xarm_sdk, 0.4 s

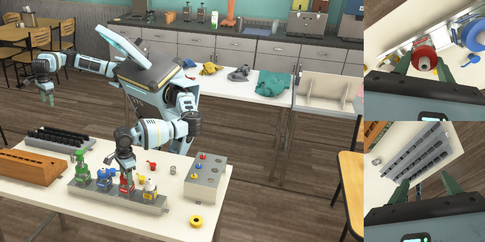R 531 -302 252, 0 0 -100, 1 -100 0, 75. L 557 390 135, -1 0 -100, -25 -97 0, 56. Base. Camera 1230 1304 1049, -65 -58 -49, -68 74 3
right.set_servo_cartesian([530.8, -302.2, 251.9, -180.0, -0.3, 0.6])
right.set_gripper_position(576)
left.set_servo_cartesian([557.1, 390.2, 135.3, 180.0, 0.4, -14.4])
left.set_gripper_position(430)
base.move(0.0, 0.0, 0.0)

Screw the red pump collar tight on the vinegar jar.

right.set_servo_cartesian([530.8, -302.3, 251.7, -180.0, -0.2, 0.6])
left.set_servo_cartesian([557.1, 390.0, 135.2, 179.9, 0.3, -15.1])
left.set_gripper_position(566)
base.move(0.1, 0.3, 0.0)
